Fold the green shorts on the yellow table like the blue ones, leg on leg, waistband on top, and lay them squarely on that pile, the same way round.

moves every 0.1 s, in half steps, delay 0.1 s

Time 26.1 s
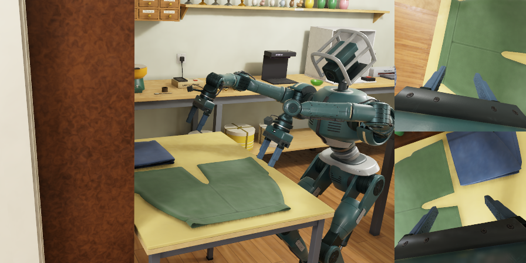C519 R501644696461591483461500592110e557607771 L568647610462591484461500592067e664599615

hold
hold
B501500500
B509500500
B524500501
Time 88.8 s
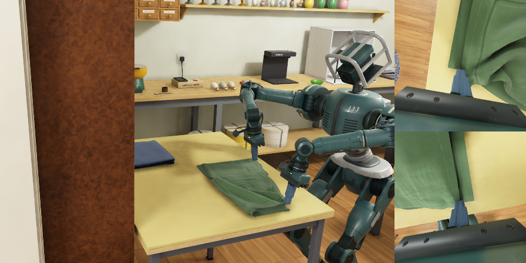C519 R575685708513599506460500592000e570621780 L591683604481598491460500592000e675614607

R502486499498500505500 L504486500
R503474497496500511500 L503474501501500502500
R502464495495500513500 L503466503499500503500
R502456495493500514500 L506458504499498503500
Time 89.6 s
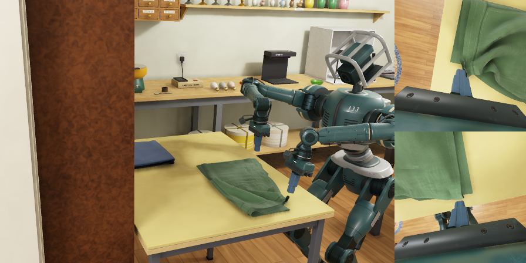C519 R576672707497600499460500592000e571615783 L593671605477597490460500592000e680609606

R502480499499500507500 L503480501
R501490497499500503500
L500498500
hold
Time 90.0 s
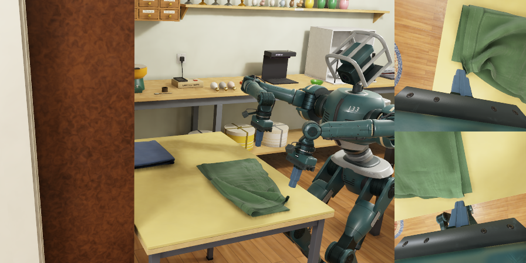C519 R576667707492600497460500592000e572613784 L594667605477597490460500592000e681607606

hold
R497502497 L494504501
R494506492 L487508501
R489512485 L477514501
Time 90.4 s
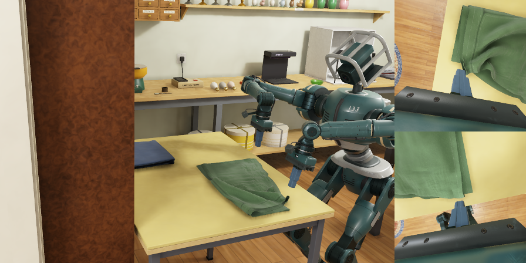C519 R576667706492600497460500592000e572613783 L593667605477597490460500591000e681607606

R487518480 L470516500
R486520478 L468520501
R487522480 L470522500
R488524483e497502484 L474524500
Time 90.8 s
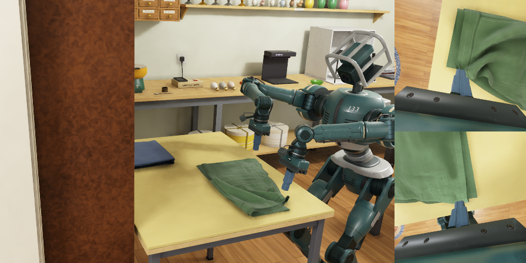C519 R573671702492600497460500592000e571615780 L587671605477597490460500592000e675610608

R492526486 L480524500499500498500
R494524492 L489526500
R497526497 L494526501
R497528499 L497526499
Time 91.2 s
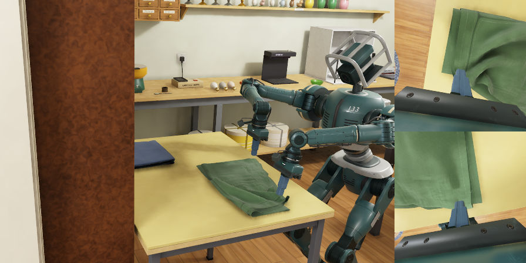C519 R571677700492600497460500592000e570616777 L583676605478597490460501592000e670613610

R497528499 L497526499
R499526498 L499526498
R500526500 L500524500
R500520500 L500516500
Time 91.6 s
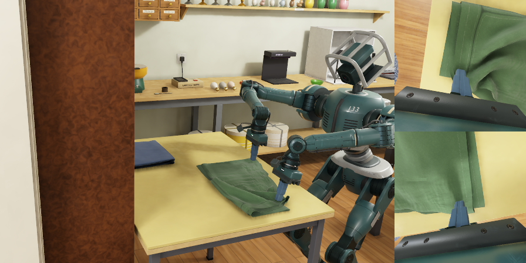C519 R571682700492600497460500592000e569618776 L583682605478597490460501591000e669616610

R500514500 L500510500
L500506500
hold
hold
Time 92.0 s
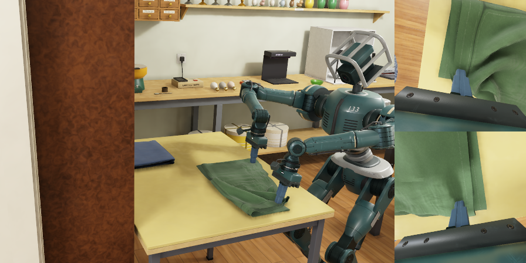C519 R571685700492600497460500592000e569620776 L583684605478597490460501591000e669617610

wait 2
R500502500 L500502500
R500504500 L500504500
hold
R500502500 L500502500
hold
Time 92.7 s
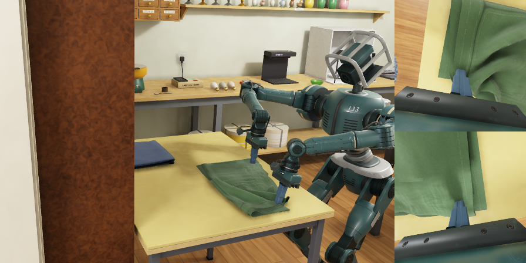C519 R571686700492600497460500592000e569620776 L583684605478597490460501591000e669617610

hold
L500502500
R500502500 L500504500
R500504500 L500506500
hold
R500502500
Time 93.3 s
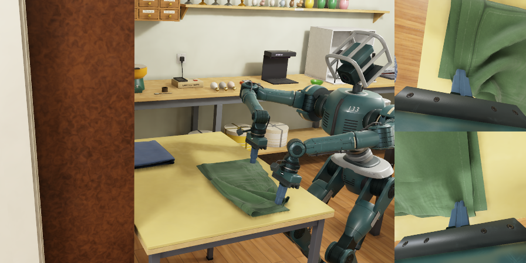C519 R571686700492600497460500592000e569620776 L583685605478597490460501591000e669618610

L500502500502500499500
hold
hold
R500504500 L500506500
R500506500 L500508500
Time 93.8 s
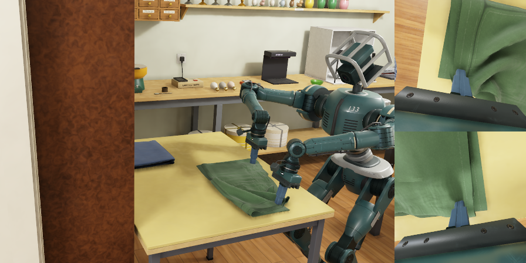C519 R571686700492600497460500592000e569620776 L583685605478597490460500591000e669618610

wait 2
L500506500
L500504500
L499504498
L500504496
L500504491
L502504488
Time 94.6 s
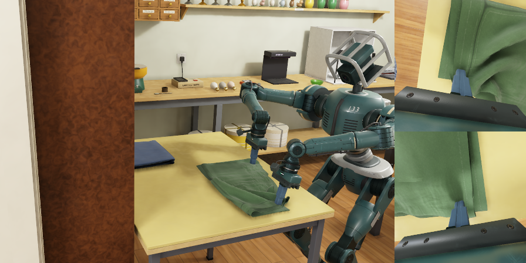C519 R571686700492600496460500592000e569620776 L583685605478597490460500592000e669618610

L503504486
L502504484
L503506481
L503506481
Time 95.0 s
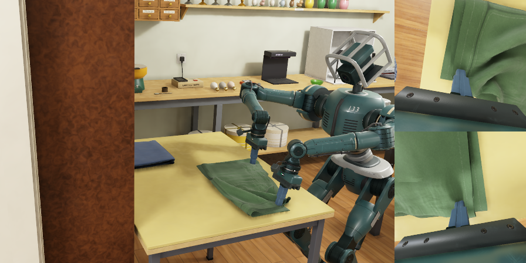C519 R571686700492600496460500592000e569620776 L583685603478597491460500592000e669618610

L503504481
L503506481e498496501
L503506481
L504504483
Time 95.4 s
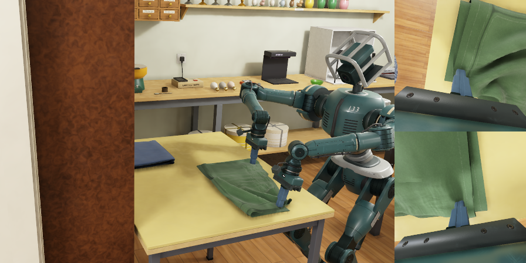C519 R571686700492600496460500592000e569620776 L583685600478597491460500592000e669618610

R500506500 L504506483
L504506483
L503506486
L502506488
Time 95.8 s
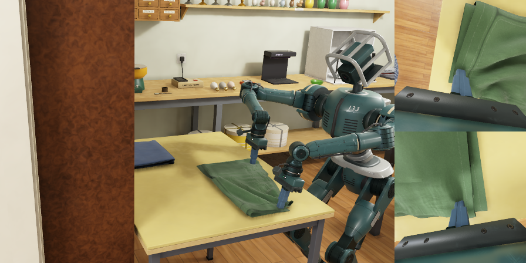C519 R571686700492600496460500592000e569620776 L583685597478597491460500592000e669618610

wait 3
R500504500
R498502501
hold
R497502503
R497504508
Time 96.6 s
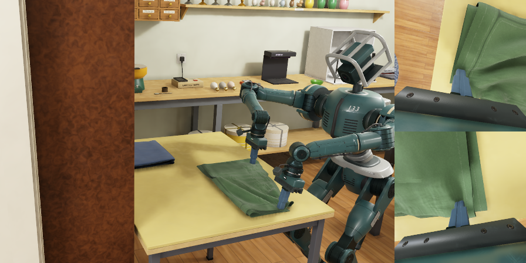C519 R571686700492600496460500591000e569620776 L583685596478597491460500592000e669619610

R496504511
R494502511
R492502512
R492504512
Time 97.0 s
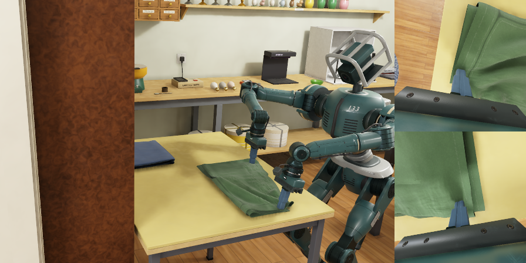C519 R570686701492600496460500591000e569620778 L584685596478597491460500592000e669619610

R495504513
R495502513
R493502514
R492504512
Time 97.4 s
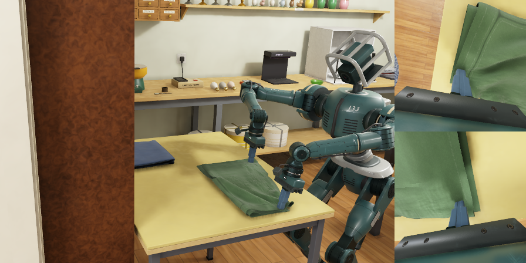C519 R569686704492600496460500592000e570621781 L584685596478597491460500592000e669619610

R493504509
R495502509
L500508496
R497504503
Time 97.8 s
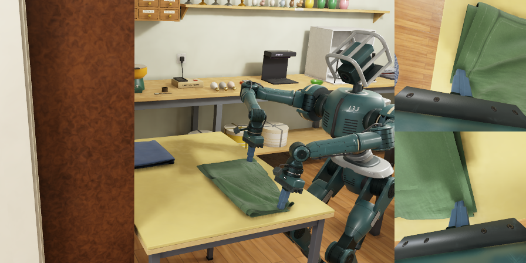C519 R568686706492600496460500592000e570621783 L584685596478597491460500592000e669619610

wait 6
R498500501 L501504497
R499498503 L501502497
R499492503 L501496497
R500486500 L501490497
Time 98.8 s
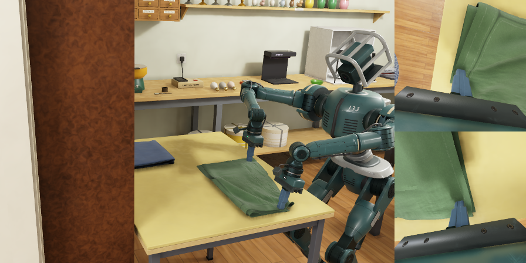C519 R568686706492600497460500592000e570621783 L583685596478597491460500592000e669619610

R499482498 L501484497
R501478497 L501478497
R505472491 L501470497
R507466482 L500466496
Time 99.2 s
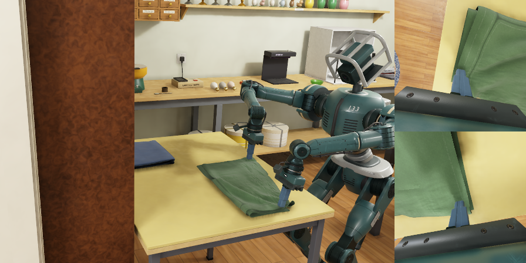C519 R567683706492600497460500592000e571619783 L584682596478597490460500591000e670617610

R512460468 L501460493
R517458460500500500510 L504456489500498500510
R524456450498496501506e498472451 L508456488500496500506
R525458443497490503506e500470450 L510460487502492499506
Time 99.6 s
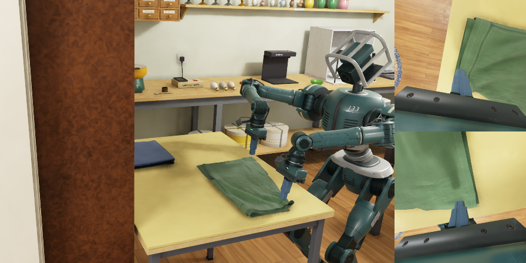C519 R570675701492600497460500592002e570616778 L584673594478597490459500591002e671614610

R529462442495486504500 L511462486503486497500
R533466440493484505504 L514466487505482496506
R533468440493482505500 L516468491505482496500
R535472439494482507504 L519474489503482497503
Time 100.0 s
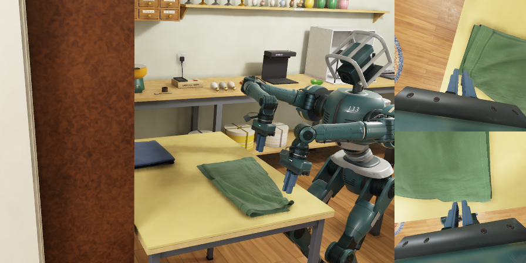C519 R576666688490599493452501587010e570611767 L587665591481598490451499587010e671610610

R538476438493482505500 L521478489503482497500
R540480437493482505503 L524482490505482496504
R541484439493482505500 L525484491505482496500
R543486438493482505504 L525488491505482496504
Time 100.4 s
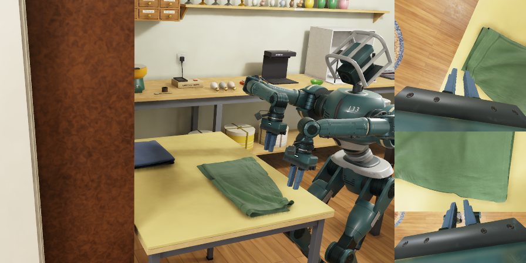C519 R584661675487598487440503580017e571608755 L591660589485598491440498580017e673608610

R545488439493482505500e517486444 L527490492503482497500
R547492438493482505504e521486443 L529492492503482497503
R549494437494482507500 L532496493505482496500
R548496435493482505504 L532500493505482496504
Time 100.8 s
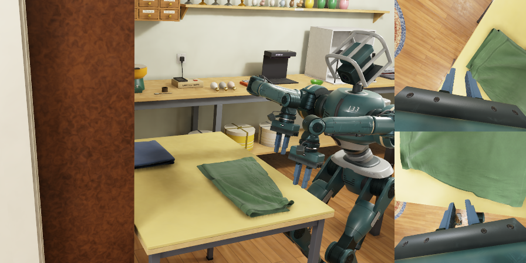C519 R594658662486597481430503571025e575605743 L597658588488599492430498571024e677606608

R551498436493482505500 L533500495505482496500
R553500436493482505503 L535500496505482496503
R553500436493482505500 L535504496505482496500
R553502436493482505504 L535506496503482497504
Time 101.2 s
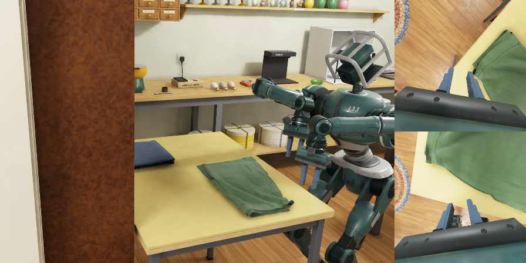C519 R604658648484596475421503561032e581605730 L604658586492600494421498561031e682605606

R555506437493484505500 L535508496503482497500
R557506436493484505503 L537508495505482496503e526496491
R555508437493482505500 L537508495505482496500e527494492
R552508440493482505503 L535508496505484496503
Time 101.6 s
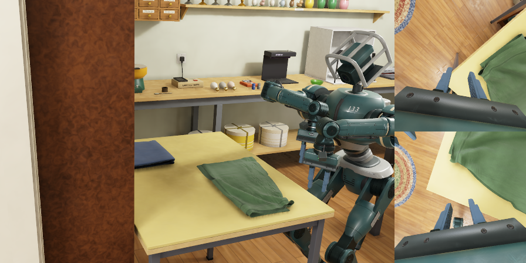C519 R616659635484594469414502551038e589606718 L611659585496600496414498550038e687605604

R549508446493484505500 L532510499503486497500
R544506450493486505500 L531510497503486497500
R537506455495488504500 L525508498504488498500
R532504464497490503503 L521506498504490498503
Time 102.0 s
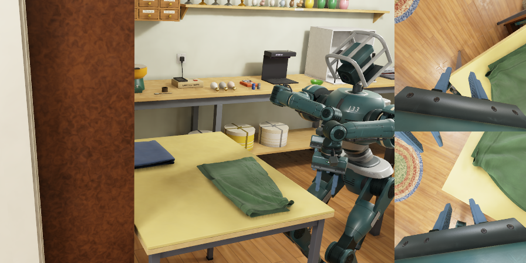C519 R627660623485592464408501540041e598608709 L618661584498600498408499540041e693605602

R527504471496492502500 L517504499502492499500
R522504475496494502500 L514504498501494497500
R514502483498496501500 L511502500501496497500
R509502490 L506502499502496499500
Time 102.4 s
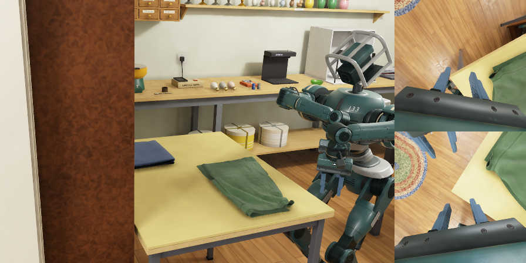C519 R633661616486591461406500535044e604609704 L622662584500600499406500534044e696605601

R505500496500498500500
hold
hold
R500500500
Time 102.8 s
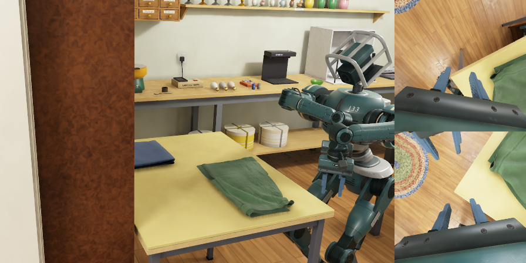C519 R634661615486591461406500533044e605610702 L623662584500600500406500533044e697606601

hold
B501501499
B501503496
B500506492
B500510488
L502500499 B500513485
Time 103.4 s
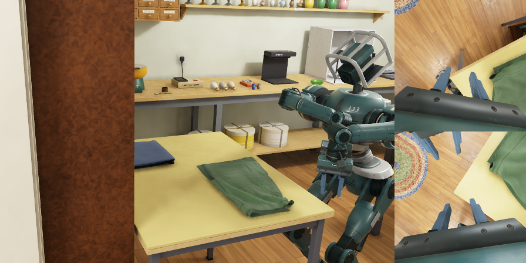C519 R633661614486591461406500534044e605610702 L622662584500600500406500534044e696606600

B500517481
B500520476
B501523472
B501525469
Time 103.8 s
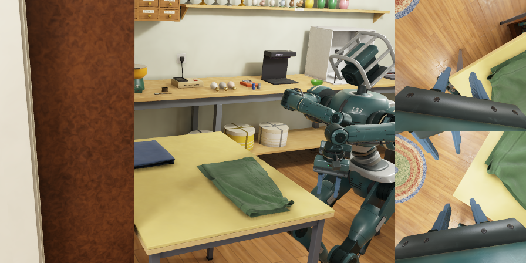C519 R631661612483591462408500539044e608610702 L618662582500600500408500539044e693606594

B501528467
B502531464
B502533461
B502535458
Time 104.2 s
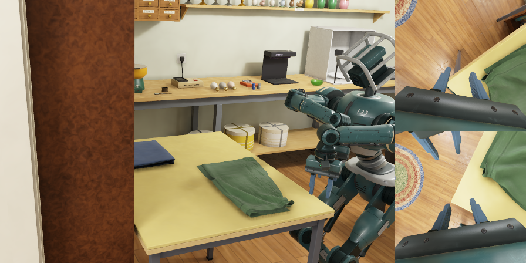C519 R626661608480591463412500548044e612610700 L611662580500600500412500548044e686606584

B502536456
B502537455
B502538454
B502540453
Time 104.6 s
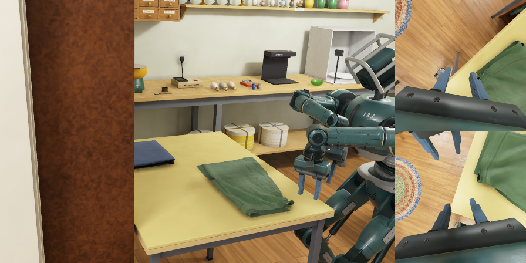C519 R620661604475591466419500559044e617610697 L600662578500600500419500559044e676606573

B502540452
B502540452
B502540452
B502540452
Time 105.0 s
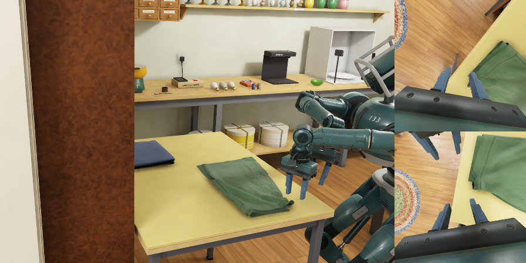C519 R612661601471591470428500570044e622610693 L589662577500600500428500569044e663606562

B502539453
B502538454
B502537456
B502536458
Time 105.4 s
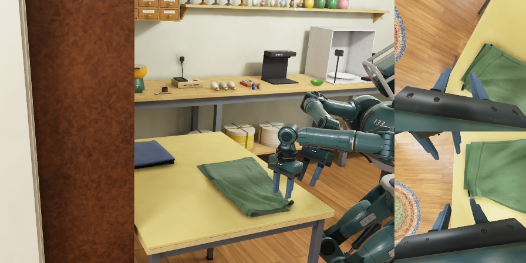C519 R604661599467591474439500579044e627610688 L578662579500600500438500579044e649606553

B502534460
B501531462
B501529465
B501527468
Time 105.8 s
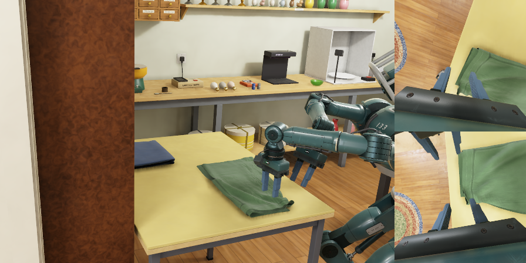C519 R597661598464591479449500586044e630610684 L569662581500600500448500586044e636606547

B501524471
B501521475
B501518479
B500515482
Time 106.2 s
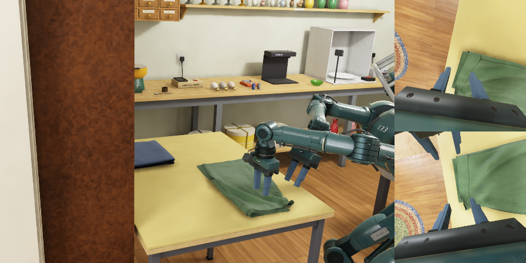C519 R591661598462591482456500590044e632610680 L562662583500600500456500590044e626606544

B500511486
B500508490
B500504495
hold
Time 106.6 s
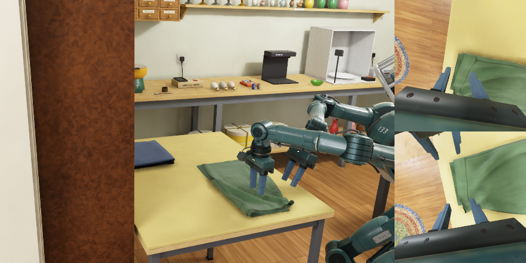C519 R589661598462591483460500592044e633610679 L559662584500600500460500592044e621606542

hold
hold
hold
R499504498 L500504500
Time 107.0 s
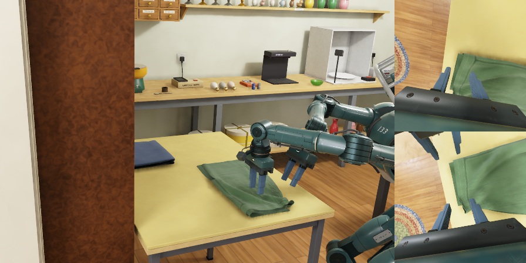C519 R589661598461591484460500592044e634610678 L559662585500600500460500592044e621606542

R497510499501500502503 L500510500501500502503
R495520498501500506500 L498518501503500501500
R495526498501500506504 L497524499504500500500
R494530496501500508500 L496530502504500500500
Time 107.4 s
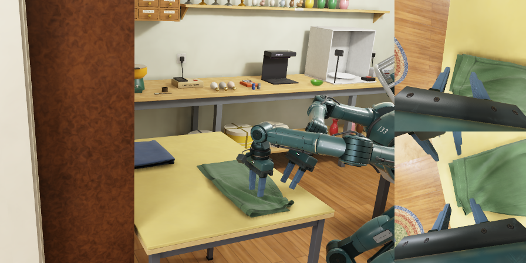C519 R588664597459590484460498592044e633610678 L558665585500600501460499592047e621606541

R494532496501500508506 L498532501503500503503
R494534496502500510500 L498532501503500503500
R495532498502500510500 L497530499505502502500
R495530498501498508500 L497530499505502502500
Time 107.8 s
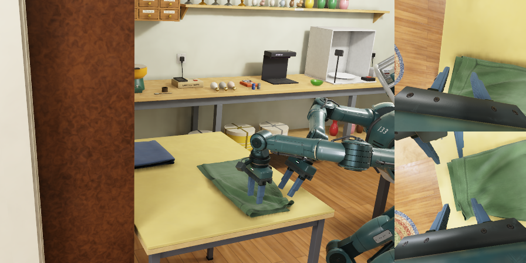C519 R587671597453587485461495592050e633613677 L558672585498600504460495592050e621610540

R496530500501500508500 L498528501505500502500
R497528499501500506500 L499528503
R500528500500500504500 L500528500501500502503
R500526500 L500526500
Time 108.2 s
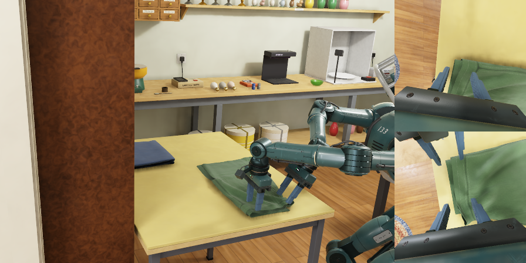C519 R586677596449585485461492592050e633615676 L557678585497600507461492592050e621613539

R498524501 L500526500
R500522500 L500522500
R500518500 L500518500
R500514500 L500512500
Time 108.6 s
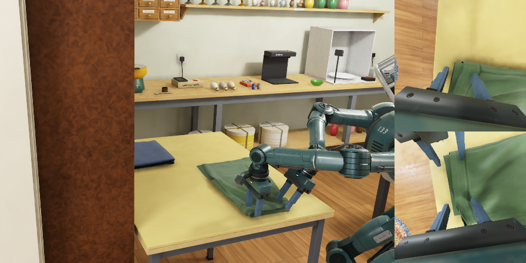C519 R586682596449584485461492592050e633618676 L558683585497600507461492592053e620615539

R500508500 L500508500
R500504500 L500504500
hold
hold
hold
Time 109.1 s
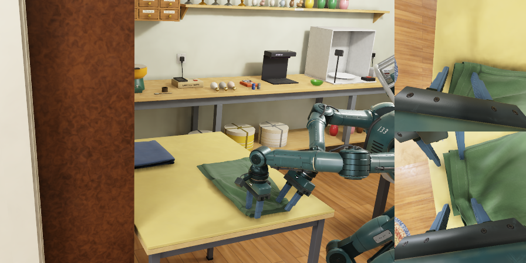C519 R586684596449584485461492592050e633619676 L558684585497600507461492592053e620616539

hold
hold
R502498499
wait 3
R500502500 L500502500
R500504500 L500504500
R500504500 L500504500
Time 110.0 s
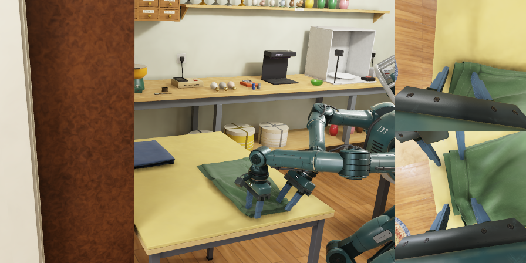C519 R586683596448584485461492592050e633619675 L557684585497600507461492592053e620616539

hold
hold
R500504500 L500504500
R500506500 L500506500
hold
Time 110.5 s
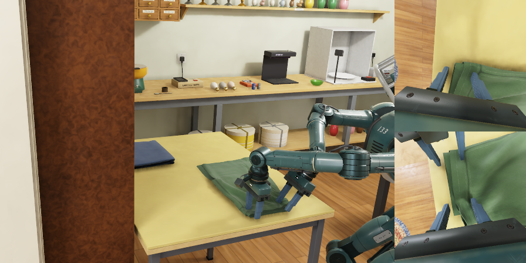C519 R586684596448584485461492592051e633619675 L557685585497600507461492592053e620616539

hold
hold
R500502500 L500504500
R500504500 L500506500
hold
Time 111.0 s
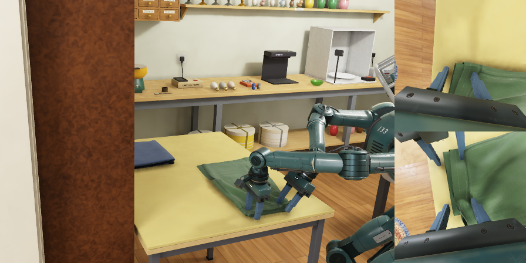C519 R586685596448584485461492592051e633619675 L557686585496600507461492592053e620616539

hold
R499502498
hold
hold
R498504501
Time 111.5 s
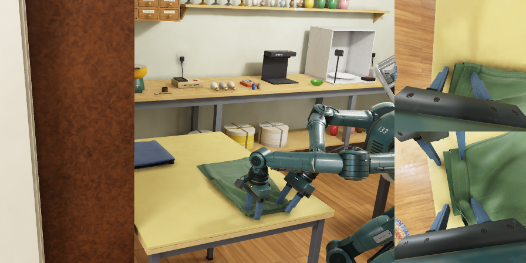C519 R586685596448584485461492592051e633620675 L557686585496600507461492592053e620616539

R500506500
hold
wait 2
R498504501 L501504502502500499496
R499504503502500499495 L501504502502500499492
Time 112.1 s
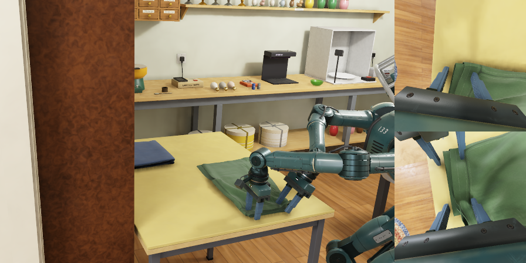C519 R586685596448584485461492592051e633620675 L557686585496600507461492592053e620616539

R497504503 L499504503
R497504503502500499494 L499504503500500500497
R499504503 L499504503503500501500
R499504503502500499497 L498506501503500501496
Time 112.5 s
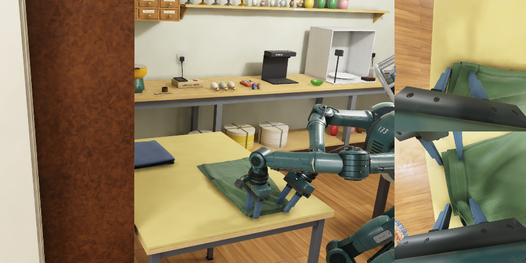C519 R586685597448584486461491592042e633620675 L557686586496600509461490591042e620617539

R497504503503500501500 L499504503503500501500
R497504503503500501496 L499504503503500501497
R498504505 L497504503
R500504504502500499496 L497506503502500499496
